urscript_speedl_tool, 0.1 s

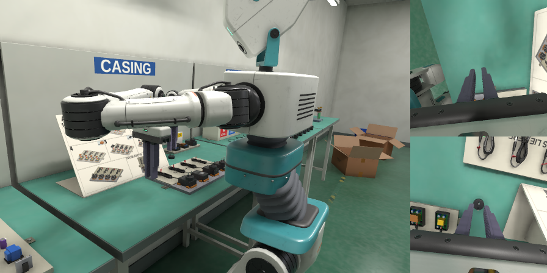R -152 368 1284, 0 100 0, -54 0 -84, 26. L -162 326 808, 0 100 0, -81 0 58, 16. Base. Camera 1227, 1 23 97, 100 -5 0

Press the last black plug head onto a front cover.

speedl(in_tool([-0.005, -0.002, 0.062, 0.00, 0.00, -0.05]), a=5) # right
rq_move(203) # right
speedl(in_tool([0.000, 0.000, 0.000, 0.00, 0.00, 0.00]), a=5) # left
rq_move(223) # left
set_base([0.000, 0.000, 0.00])
